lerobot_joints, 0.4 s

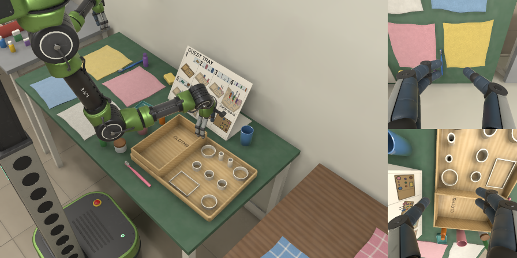R joints 16 8 88 25 -64 139, 565 -316 183, 0 0 -100, -94 -34 0, 88, tips 0 -53 146, 12 52 147, -12 52 147. L joints 26 26 79 -34 -84 -121, 571 525 282, 0 -1 -100, 5 100 -1, 40, tips 0 29 146, 12 -28 146, -12 -28 146. Torso joints 817. Base. Camera -192 -1113 1312, 45 53 -72, 76 -65 0
{"right_j1.pos": 16.0, "right_j2.pos": 8.0, "right_j3.pos": 87.6, "right_j4.pos": 25.0, "right_j5.pos": -63.8, "right_j6.pos": 139.1, "right_grip.pos": 70, "right_thumb_x.pos": 0.0, "right_thumb_y.pos": -53.0, "right_thumb_z.pos": 145.9, "right_index_x.pos": 11.5, "right_index_y.pos": 51.7, "right_index_z.pos": 146.8, "right_middle_x.pos": -11.5, "right_middle_y.pos": 52.0, "right_middle_z.pos": 146.8, "left_j1.pos": 25.9, "left_j2.pos": 25.7, "left_j3.pos": 79.0, "left_j4.pos": -34.1, "left_j5.pos": -83.9, "left_j6.pos": -121.3, "left_grip.pos": 32, "left_thumb_x.pos": 0.0, "left_thumb_y.pos": 29.1, "left_thumb_z.pos": 145.7, "left_index_x.pos": 11.5, "left_index_y.pos": -27.8, "left_index_z.pos": 146.4, "left_middle_x.pos": -11.5, "left_middle_y.pos": -27.8, "left_middle_z.pos": 146.4, "t1.pos": 816.6, "forward.pos": 0.0, "left.pos": 0.0, "turn_left.pos": 0.0}

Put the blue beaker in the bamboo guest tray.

{"right_j1.pos": 16.0, "right_j2.pos": 7.6, "right_j3.pos": 88.1, "right_j4.pos": 24.9, "right_j5.pos": -63.9, "right_j6.pos": 139.2, "right_grip.pos": 70, "right_thumb_x.pos": 0.0, "right_thumb_y.pos": -53.3, "right_thumb_z.pos": 145.9, "right_index_x.pos": 11.5, "right_index_y.pos": 52.1, "right_index_z.pos": 146.8, "right_middle_x.pos": -11.5, "right_middle_y.pos": 52.3, "right_middle_z.pos": 146.8, "left_j1.pos": 26.1, "left_j2.pos": 25.5, "left_j3.pos": 79.3, "left_j4.pos": -34.0, "left_j5.pos": -83.9, "left_j6.pos": -121.5, "left_grip.pos": 31, "left_thumb_x.pos": 0.0, "left_thumb_y.pos": 29.3, "left_thumb_z.pos": 145.7, "left_index_x.pos": 11.5, "left_index_y.pos": -27.1, "left_index_z.pos": 146.2, "left_middle_x.pos": -11.5, "left_middle_y.pos": -27.1, "left_middle_z.pos": 146.2, "t1.pos": 816.6, "forward.pos": 68.1, "left.pos": -78.7, "turn_left.pos": 2.5}
